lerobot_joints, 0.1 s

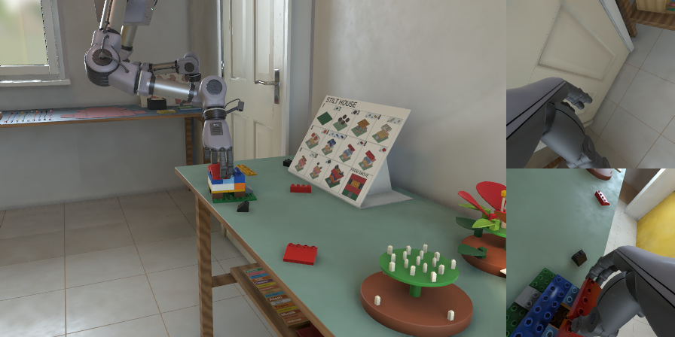R joints -18 34 96 11 -76 93, 314 -521 96, 0 27 -96, 10 -96 -26, 57, tips 15 10 124, 24 83 126, 5 83 125, -12 43 55, -28 40 50. L joints -29 11 126 -4 -89 -1, 219 358 151, -47 26 -85, -88 -3 48, 96, tips 15 12 123, 26 -105 124, 5 -106 125, -16 -106 122, -39 -101 104. Torso joints 576. Base. Camera 254 -1756 428, 11 96 -26, 99 -12 0
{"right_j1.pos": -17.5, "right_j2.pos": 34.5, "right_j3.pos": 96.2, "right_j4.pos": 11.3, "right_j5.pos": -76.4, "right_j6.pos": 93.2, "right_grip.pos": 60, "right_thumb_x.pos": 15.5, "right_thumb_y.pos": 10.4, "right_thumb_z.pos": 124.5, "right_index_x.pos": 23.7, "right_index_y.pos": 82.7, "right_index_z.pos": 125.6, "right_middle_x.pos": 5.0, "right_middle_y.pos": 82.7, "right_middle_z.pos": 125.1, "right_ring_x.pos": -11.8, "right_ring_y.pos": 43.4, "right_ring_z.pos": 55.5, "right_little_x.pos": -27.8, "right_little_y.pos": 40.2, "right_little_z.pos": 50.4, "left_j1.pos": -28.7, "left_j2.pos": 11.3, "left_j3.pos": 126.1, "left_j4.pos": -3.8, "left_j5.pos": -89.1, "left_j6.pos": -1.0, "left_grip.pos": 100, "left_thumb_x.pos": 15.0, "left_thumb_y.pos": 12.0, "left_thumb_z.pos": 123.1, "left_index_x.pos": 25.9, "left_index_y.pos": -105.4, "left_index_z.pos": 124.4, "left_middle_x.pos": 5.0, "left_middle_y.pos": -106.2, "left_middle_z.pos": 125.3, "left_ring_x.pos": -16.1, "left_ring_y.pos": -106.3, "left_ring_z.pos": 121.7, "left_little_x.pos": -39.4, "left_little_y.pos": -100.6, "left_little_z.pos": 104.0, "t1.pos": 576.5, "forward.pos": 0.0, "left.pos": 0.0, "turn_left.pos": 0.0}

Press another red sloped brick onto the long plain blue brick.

{"right_j1.pos": -17.6, "right_j2.pos": 34.2, "right_j3.pos": 96.3, "right_j4.pos": 10.8, "right_j5.pos": -76.6, "right_j6.pos": 93.3, "right_grip.pos": 45, "right_thumb_x.pos": 16.5, "right_thumb_y.pos": 21.9, "right_thumb_z.pos": 123.0, "right_index_x.pos": 23.2, "right_index_y.pos": 77.2, "right_index_z.pos": 125.7, "right_middle_x.pos": 5.0, "right_middle_y.pos": 77.2, "right_middle_z.pos": 124.2, "right_ring_x.pos": -11.6, "right_ring_y.pos": 43.5, "right_ring_z.pos": 55.4, "right_little_x.pos": -27.4, "right_little_y.pos": 39.8, "right_little_z.pos": 50.7, "left_j1.pos": -28.7, "left_j2.pos": 11.4, "left_j3.pos": 126.2, "left_j4.pos": -3.6, "left_j5.pos": -89.3, "left_j6.pos": -0.9, "left_grip.pos": 100, "left_thumb_x.pos": 15.0, "left_thumb_y.pos": 12.0, "left_thumb_z.pos": 123.1, "left_index_x.pos": 25.9, "left_index_y.pos": -105.4, "left_index_z.pos": 124.4, "left_middle_x.pos": 5.0, "left_middle_y.pos": -106.2, "left_middle_z.pos": 125.3, "left_ring_x.pos": -16.1, "left_ring_y.pos": -106.3, "left_ring_z.pos": 121.7, "left_little_x.pos": -39.7, "left_little_y.pos": -102.0, "left_little_z.pos": 103.2, "t1.pos": 576.2, "forward.pos": -0.1, "left.pos": 0.2, "turn_left.pos": 0.0}
